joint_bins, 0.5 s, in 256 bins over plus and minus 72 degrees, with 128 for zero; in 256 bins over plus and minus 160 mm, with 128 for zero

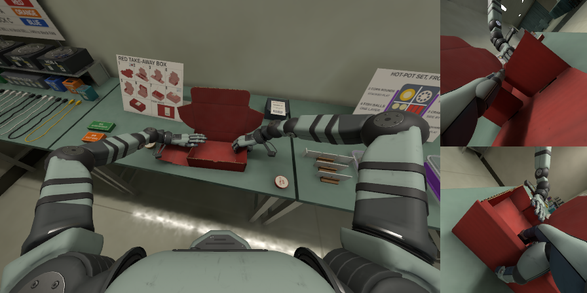R joints 109 31 37 91 2 -28 -97, 513 -98 853, 2 11 -99, 14 98 12, 36, tips 12 13 104, 18 61 105, 3 63 105, -11 60 102. L joints 85 39 53 67 -14 -51 -104, 552 136 830, 6 -48 -88, -9 87 -48, 23, tips 39 -89 62, 22 -120 81, 4 -129 85, -15 -120 83. Torso joints 708. Base. Head 0 54. Camera 126 -1 1432, 59 0 -81, 0 -100 0

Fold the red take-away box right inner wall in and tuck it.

128 123 127 127 132 130 130 18 129 143 124 127 118 126 128 122 126 128 127 128 128 128 128 128 128 128 128 75 128 128 128 128 128 128 128 128 128 128 128 128 128 128 128 128 128 128
